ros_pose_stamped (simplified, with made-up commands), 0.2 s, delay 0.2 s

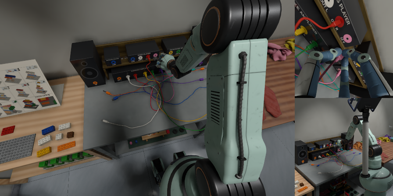R 637 -57 168, 88 8 -46, 31 -84 45, 5, tips 0 -14 146, 4 1 146, -11 9 146. Base. Head -15 58. Camera 40 192 714, 51 -14 -85, -26 -97 0
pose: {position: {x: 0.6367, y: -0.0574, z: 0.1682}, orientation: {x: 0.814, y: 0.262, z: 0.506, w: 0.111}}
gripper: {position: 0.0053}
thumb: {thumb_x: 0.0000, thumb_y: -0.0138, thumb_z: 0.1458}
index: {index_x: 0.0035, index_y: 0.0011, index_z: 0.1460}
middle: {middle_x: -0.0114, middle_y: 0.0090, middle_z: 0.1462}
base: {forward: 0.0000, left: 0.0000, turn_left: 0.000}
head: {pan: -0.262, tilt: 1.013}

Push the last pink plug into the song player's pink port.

pose: {position: {x: 0.6522, y: -0.0421, z: 0.1659}, orientation: {x: 0.812, y: 0.269, z: 0.507, w: 0.106}}
gripper: {position: 0.0000}
thumb: {thumb_x: 0.0000, thumb_y: -0.0097, thumb_z: 0.1447}
index: {index_x: -0.0025, index_y: -0.0010, index_z: 0.1430}
middle: {middle_x: -0.0063, middle_y: 0.0040, middle_z: 0.1431}
head: {pan: -0.260, tilt: 1.011}
